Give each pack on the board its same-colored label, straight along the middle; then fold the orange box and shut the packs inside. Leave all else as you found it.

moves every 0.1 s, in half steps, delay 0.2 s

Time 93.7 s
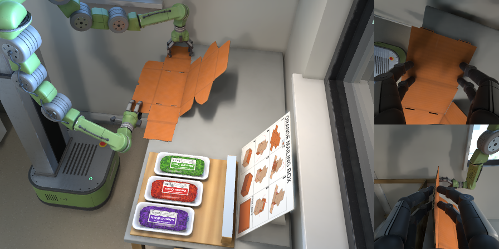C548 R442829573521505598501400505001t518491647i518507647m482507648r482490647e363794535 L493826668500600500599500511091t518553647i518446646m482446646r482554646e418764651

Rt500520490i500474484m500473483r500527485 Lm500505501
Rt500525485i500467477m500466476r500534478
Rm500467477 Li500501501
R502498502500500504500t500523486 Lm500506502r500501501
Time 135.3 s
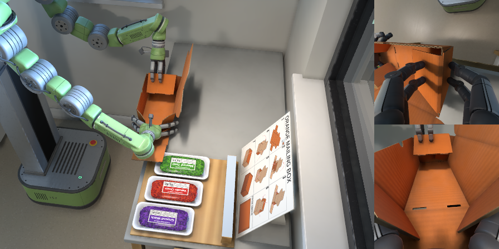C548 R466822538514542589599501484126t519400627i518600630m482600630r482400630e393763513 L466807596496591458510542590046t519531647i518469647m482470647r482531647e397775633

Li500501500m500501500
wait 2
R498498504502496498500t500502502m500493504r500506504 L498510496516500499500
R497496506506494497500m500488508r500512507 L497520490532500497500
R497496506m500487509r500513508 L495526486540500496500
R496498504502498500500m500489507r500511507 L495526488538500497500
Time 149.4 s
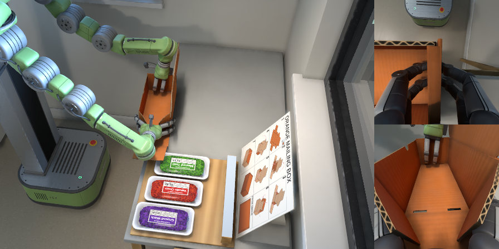C548 R465821539512539591599501487126t518413639i518583641m482581642r482421643e396761512 L467825599481598502511500599009t519508645i518483645m482483644r482508645e405769621

Rt500501500i500494503m500501500 L490534501i500501500m500499501r500496498
Rm500500501r500503501 L490538501r500496498
Ri500493503m500498501r500504501 L488540503i500499500
Rt500501501i500490505m500496502r500506502 L488542503m500498502r500496499
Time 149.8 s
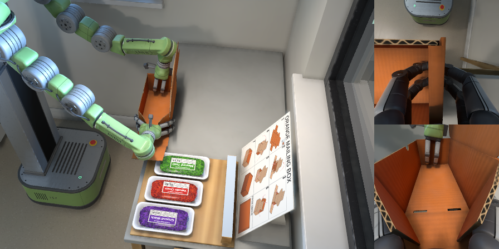C548 R465821539512539591599501486126t518414639i518583641m482583641r482421644e396760512 L467825598483599501511501599008t519508646i518484645m482483644r482508646e405769621

Rt500503502i500487506m500494503r500507503
Ri500488505m500495502 Lm500497502
Ri500488505m500495502r500507503
Ri500488505m500495502r500509503
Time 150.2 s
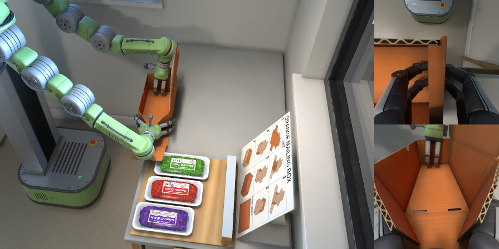C548 R465821539513539591599501486126t518416640i518581642m482579643r482422644e396760511 L468825598485599501512501599009t519508646i518483645m482484643r482508646e405770621

Rt500499499i500493503m500499500r500505502 Lt500496499i500502500m500498502r500494498
R503500506t500498499i500494503m500501499r500503501 L486534503t500492497i500508498m500505500r500488495
R503498506i500496503m500503499r500501501 L486526503t499487493i500516494m500513496r500480490
R503494508i500496502m500503499r500501500 L486520503t499486492i500516493m500515495r500479489
R501494514t500499499i500496502m500503499r500501500 L488512505
R505494534498500500500i500496502r500501500 L492510519
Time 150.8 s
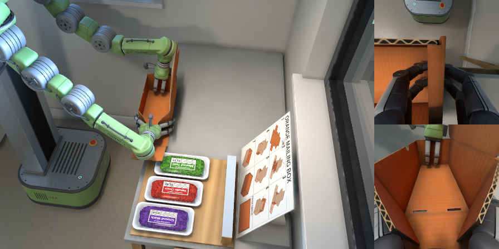C548 R465821539512539591599501486126t518414639i518583642m482581642r482421643e396761512 L468825599484599501511501599005t518506645i518486644m482486643r482506645e405770621

R507496554i500497502m500502499r500501501 L497508536
R508498570498502498500t500503502i500494503m500497501r500508504 L503508550501502510500
R511498573496502498500t500505503i500491504m500493503r500513506 L505510554501504508500
R513500573 L505510554
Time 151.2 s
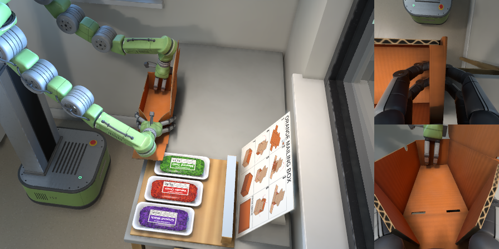C548 R467820545512540591599501486126t518412637i518582642m482583641r482418641e393766517 L468825603483599502511500599004t518506645i518486644m482486643r482506645e405770624

R515500571496504498500 L505510552503504508500
R512502565 L507510550503504508500
R509502557r500511505 L504510548
R508504539500504498500 L501514536
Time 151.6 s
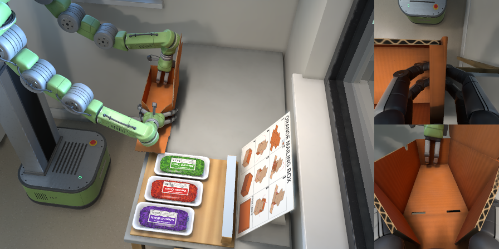C548 R468820555513541590599501486126t518413638i518582642m482577644r482419642e391768522 L471825614483598501512501599004t518506645i518486644m482486643r482506646e406770628

R504506522502502498500 L498516524505504508500
R503506510504502498500t500502501i500493503m500501500r500509504 L495520513507504507500
R502504504t500501501i500495503m500502499r500506503 L493524507507502507500
Ri500494503m500500499r500508504 L490528505507500507500
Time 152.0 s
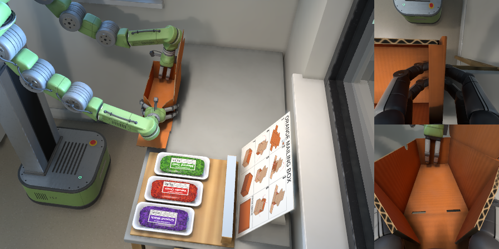C548 R470821562514540590599501485126t518414639i518582642m482577644r482420643e391770526 L473825622483599503514500599004t518506645i518486644m482486644r482506645e408769631

Rt500503501i500491504m500496501r500511504 L488532505507500509500
Rm500497501 L488534505
Rt500502501i500492504m500499501r500509504
Rt500499500i500494503m500502500r500506503
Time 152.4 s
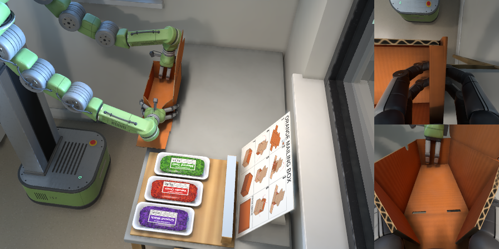C548 R469821563514539591599500484126t518415639i518582642m482577643r482421643e391770526 L473825622485599505514497599004t518505645i518485644m482485643r482505645e408769631

Ri500496502m500503499r500504502
Ri500497502r500503502 L488532505t500486492i500519491m500517493r500479487
Ri500499501m500499500r500502501 L488528505t500479487i500530484m500527486r500469478
Rt500501500i500499500r500501500 L488526503t500478486i500531483m500528485r500468477
R502500504500500500500t500501500i500499500m500499500r500501500 L488524503m500529485
R502500504 Li500531482
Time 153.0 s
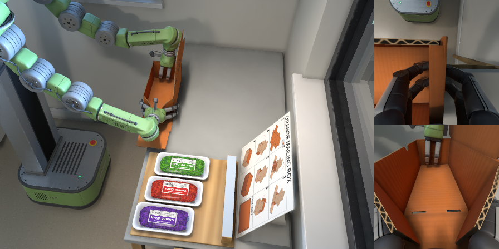C548 R470821563515539591599500484126t518413638i518584641m482579643r482418642e391770526 L473825622485599505514498599003t518504645i518485644m482485643r482504645e408769631

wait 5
Rr500502501
hold
R502500504
Rr500503501
R502500504500500500500r500503502
hold
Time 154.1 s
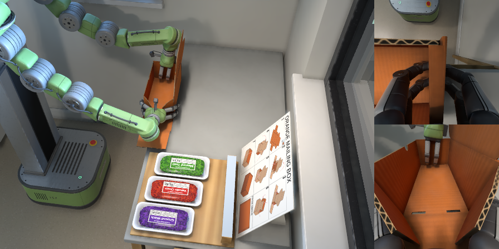C548 R470821563515539591599500484126t518413638i518583641m482579642r482418642e392770526 L473825622485599505514497599003t518504644i518485644m482486643r482504645e407769631

hold
Rr500504502
hold
hold
Ri500499501r500504502
hold
Rr500505502
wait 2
Ri500498501
R502502504
hold
Ri500498501
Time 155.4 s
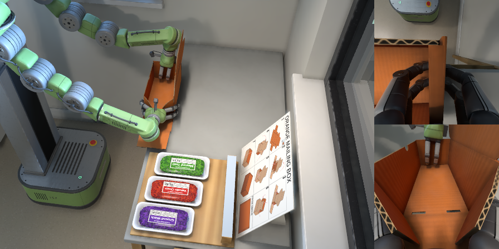C548 R470821563515539591599500484126t518413638i518584641m482579642r482419642e392769525 L473825622485599505514497599003t518504644i518485644m482486643r482504645e407769631

R503500506
R503500506500500500500i500497501
hold
Rr500505502
hold
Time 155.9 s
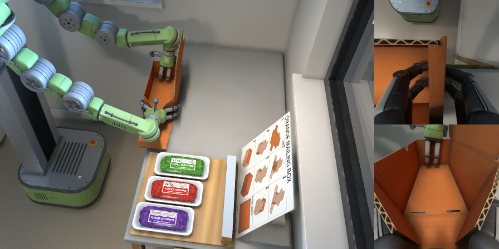C548 R470821563514538591599500484126t518413638i518583641m482579642r482419642e392769525 L473825622485599505514497599003t518504644i518485644m482486643r482504645e407769631

Ri500499501
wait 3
Rr500504503
hold
hold
Rt501501501
Rr500506503
hold
Rt500501501r500507503
R505500506
Ri500497501r500507502
R503500506500500500500
R503500506
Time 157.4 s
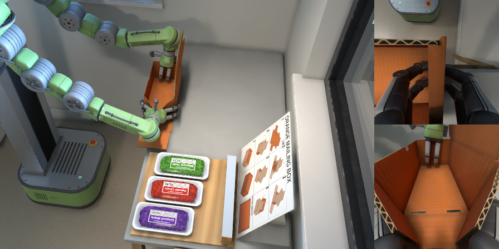C548 R470821563514538591599500485126t519413638i518583641m482579642r482419642e393769525 L473825622485599505514497599003t518504644i518485644m482486643r482505645e408769631

hold
Rt499502501
Rr500504503
hold
Rt500502500i500498501
Rr500505502
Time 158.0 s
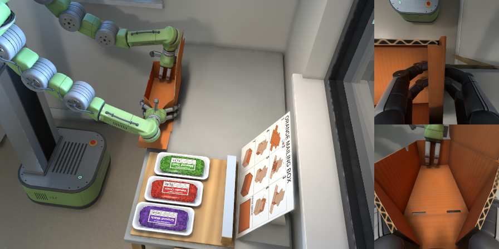C548 R470821563514538591599500485126t518414638i518583641m482579642r482419642e393768525 L473825622485599505514497599003t518504644i518485644m482486643r482505645e407769631

Ri500499501
hold
R503500506
hold
Rt501500501i500498502
hold
Rt501499501
Ri500496502
R505502508t500501500
Rr500505503
hold
R501500506500500500500t500502501i500496501
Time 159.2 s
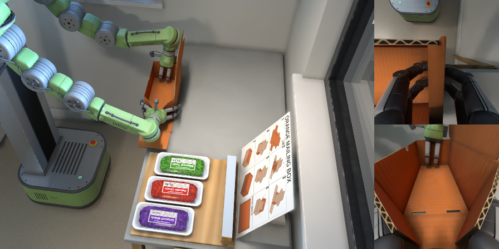C548 R471822563514538592599500485126t519412637i518584641m482579642r482419642e394768525 L473825622485599505514497599003t518504644i518485644m482486643r482505645e408769631

hold
R503500508
hold
Ri500498501r500507503
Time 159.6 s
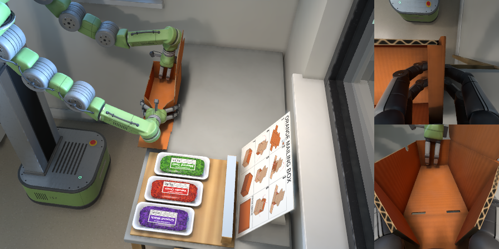C548 R471821563514537592599500485126t518413638i518582641m482579642r482418642e394768525 L473825622485599505514497599003t518504644i518485644m482486643r482505645e407769631

hold
Ri500499501
Rt499501501
hold
R503500506
R501498490500500500500
R497496470502500500500
R496492454 L488524505
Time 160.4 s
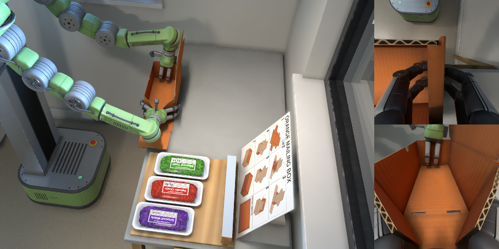C548 R471821563514537592599500485126t518413638i518583641m482579642r482419642e394768525 L473825622485599505514497599003t518504644i518485644m482486643r482505645e408769631

R493492446502500500500t501500500
R491490445502500500500i500501500
R491492449504500500500i500504498m500503499r500495498
R493494467i500504497m500505498r500491495
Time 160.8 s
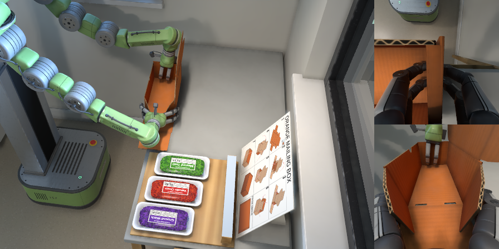C548 R470820553514536592599500485126t518414639i518581642m482579642r482424645e396764518 L473825622485599506514496599003t518504644i518485644m482486643r482505645e407769630

Rt500500501m500505498r500491495
R498500502m500504498
hold
Ri500501500m500502499
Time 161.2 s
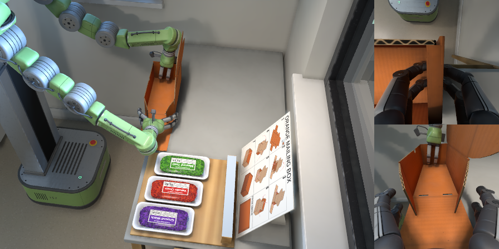C548 R468819547514534593599500485126t518414639i518585640m482583641r482416640e397761515 L473825622485599506514496599003t518504644i518485644m482486643r482505645e407769630

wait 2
Rt500507504i500496503m500495503r500504503
Rt500512507i500490506m500489506r500510506
Rt500512506i500487507m500488507r500512507
Rt500509504i500487505m500489505r500512505
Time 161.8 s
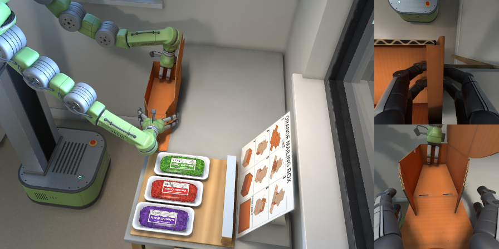C548 R468819547514534593599500485126t518418642i518584641m482583641r482416641e397761515 L473825622485599506514496599003t518504644i518485644m482486643r482505645e407769630

Rt500506501i500488502m500490502r500511502
Rt500504500i500489500m500489500r500511500
Rt500504500i500488500m500489500r500511500
Rt500505500i500488500m500489500r500511500
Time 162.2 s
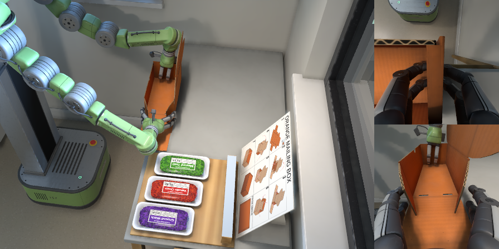C548 R468819547514534593599500485122t518430647i518568647m482568647r482432647e397761515 L473825622485599506514496599003t518504644i518485644m482486643r482505645e407769630

Rt500510500i500487500m500489500r500512500
Rt500510500i500500501m500489500r500506500
Rt500505500i500503500m500489500r500497500
Rt500494500m500489500
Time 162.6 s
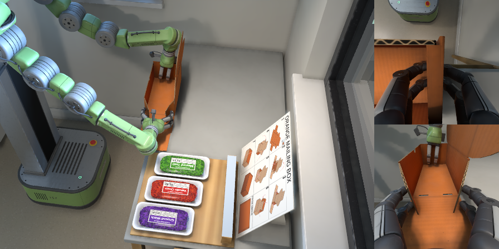C548 R468819547514534593599500485104t518436647i518556646m482556647r482443647e397761515 L473825622485599506514496599003t518504644i518485644m482486643r482505645e407769630

Rt500497500i500499500m500499500r500501500
Rt500509501i500489501m500495500r500514500
Rt500510501m500494500
R500500504t500510500i500489500m500489499r500511500
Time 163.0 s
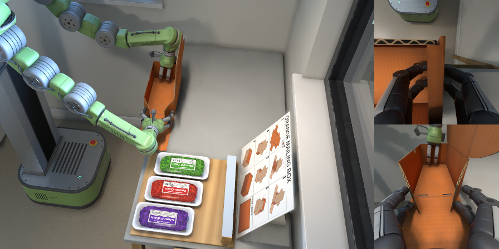C548 R469819547514534593599500485106t518436647i518558647m482547647r482443647e397761515 L474825622485599506514496599003t518504644i518485644m482486643r482505645e407769630

Rt500508500i500490500r500508500
Rt500508500i500491500m500493500r500508500
Rt500509500i500491500m500494500r500508500
Rt500509499i500490499m500493499r500508499
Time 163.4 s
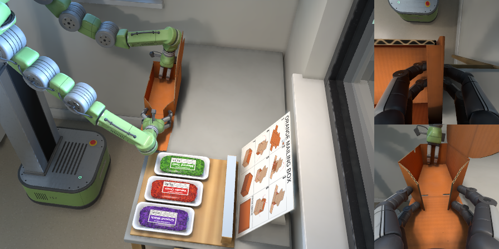C548 R469819547514534593599500485086t518446647i518548647m482538646r482457647e397761515 L474825622485599506514496599003t518504644i518485644m482486643r482505645e407769630

Rt500510499i500490499m500493499r500508499
Rt500509499i500489499m500493499r500507499
Rt500509500i500490499m500494500r500506499
Rt500509500i500490499m500494499r500506499
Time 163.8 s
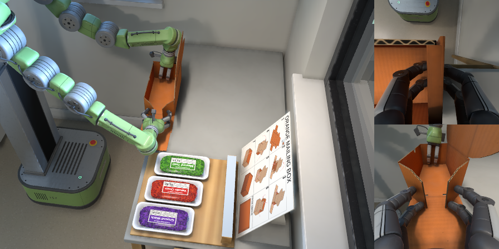C548 R469819547514534593599500485071t518454646i518541647m482530645r482466646e397761515 L474825622485599506514496599003t518504644i518485644m482486643r482505645e407769630

Rt500508500i500490499m500495500r500505500
Rt500508500m500495500r500505500
Rt500507499i500491499m500495500r500505500
Rt500507499i500492499m500495499
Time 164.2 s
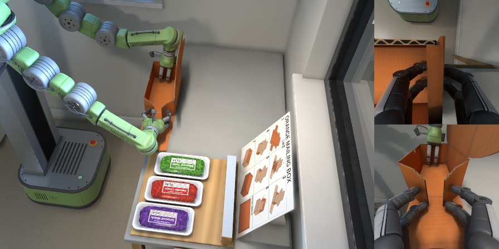C548 R469819547514534593599500485058t518461646i518534646m482523645r482473645e397761515 L474825622485599506514496599003t518504644i518485644m482486643r482505645e407769630

Ri500494500m500498500
Rr500500501
Rt500503500i500498500m500502501r500499501
Rt500502500m500502501r500498501
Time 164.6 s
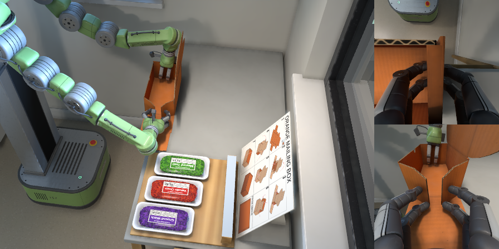C548 R469819547514534593599500485050t518465646i518530646m482519645r482477645e397761515 L474825622485599506514496599003t518504644i518485644m482486643r482505645e407769630

Rt500501500i500499500m500502501r500498500
R501500506m500502501r500498500
Ri500499500r500498500
Ri500500501m500502500
hold
Rr500499500
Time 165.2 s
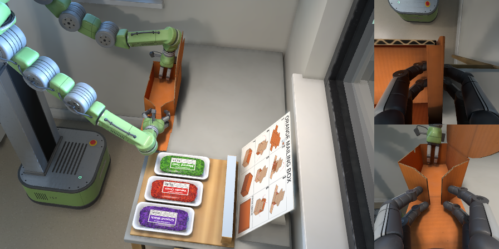C548 R469819547514534593599500485050t518465646i518531647m482523646r482473646e397761515 L474825622485599506514496599003t518504644i518485644m482486643r482505645e407769630

hold
Ri500500499
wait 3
Rt500500501
hold
